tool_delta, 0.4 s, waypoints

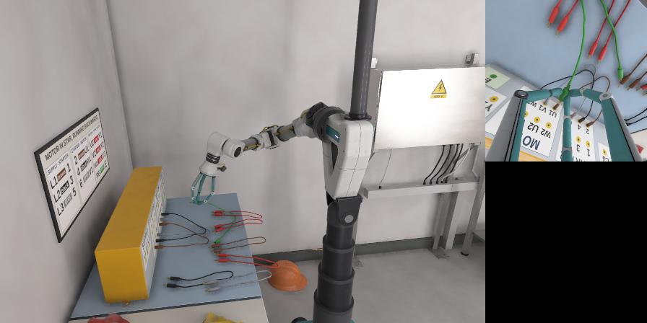R -221 690 1298, -37 93 -8, 18 -1 -98, 8, tips 0 -15 199, 6 6 197, -5 6 197. Base. Camera 1675, -1 36 93, 100 3 0

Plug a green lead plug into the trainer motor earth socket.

R427407562503490504492t500515495i494490497m506489496
